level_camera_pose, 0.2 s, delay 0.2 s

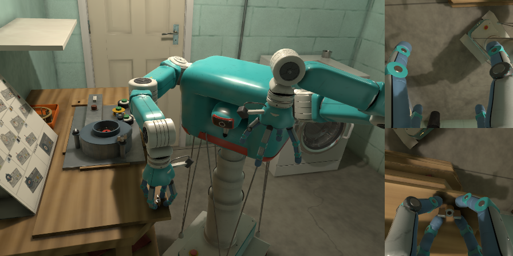R -60 578 646, 0 100 0, -36 0 -93, 30, tips 0 -22 123, 22 0 123, 0 22 123, -22 0 123. L 219 394 646, 0 100 0, -83 0 55, 126, tips 0 73 123, 73 0 123, 0 -73 123, -73 0 123. Base. Camera 603, 3 47 88, 100 -6 0
R485645412500600500464500407030t500500500i500500500m500500500r500500500 L555598411500600500417500555126t500500500i500500500m500500500r500500500 B500500500

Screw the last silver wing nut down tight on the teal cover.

R485644411500600500464500407020t500505500i495500500m500494500r505500500
